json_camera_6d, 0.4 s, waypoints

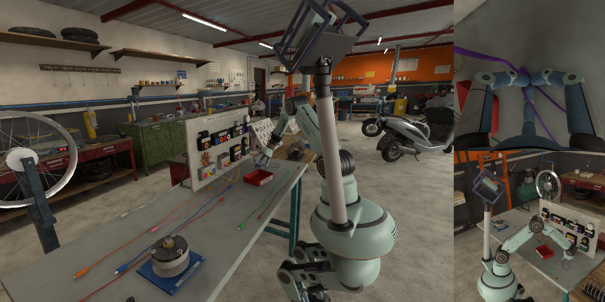R 215 106 1459, -54 84 7, 79 48 38, 4, tips 0 -9 131, 9 4 132, -10 4 133. Base. Camera 1333, -5 -96 -28
{"arm": {"position": [0.215, 0.106, 1.459], "rotation": [-0.288, -0.265, 0.920, 0.791, 0.476, 0.385], "gripper": 0.004, "thumb": [0.000, -0.009, 0.131], "index": [0.009, 0.004, 0.132], "middle": [-0.010, 0.004, 0.133]}, "base": [0.000, 0.000, 0.000]}

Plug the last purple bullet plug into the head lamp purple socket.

{"arm": {"position": [0.214, 0.083, 1.453], "rotation": [-0.287, -0.266, 0.920, 0.791, 0.477, 0.384], "gripper": 0.000, "thumb": [0.000, -0.006, 0.129], "index": [0.000, 0.000, 0.127], "middle": [-0.001, 0.001, 0.127]}, "base": [0.000, 0.000, 0.000]}
